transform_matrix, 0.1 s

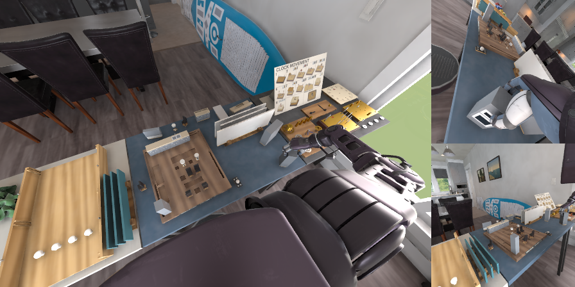R 260 -515 110, 0 -1 -100, 60 80 0, 41, tips 12 13 104, 20 66 106, 5 66 106, -8 34 55, -18 33 50. Base. Head -25 58. Camera 112 -33 747, 48 -22 -85, -42 -91 0
matrix: -0.797 0.604 0.004 0.260 0.604 0.797 -0.006 -0.515 -0.007 -0.003 -1.000 0.110; gripper: 0.041; thumb: 0.012 0.013 0.104; index: 0.020 0.066 0.106; middle: 0.005 0.066 0.106; ring: -0.008 0.034 0.055; little: -0.018 0.033 0.050
base: 0.000 0.000 0.000
head: -0.435 1.012

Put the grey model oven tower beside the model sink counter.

gripper: 0.037; thumb: 0.013 0.017 0.104; index: 0.020 0.062 0.105; middle: 0.005 0.063 0.105; ring: -0.008 0.034 0.056
head: -0.432 1.012
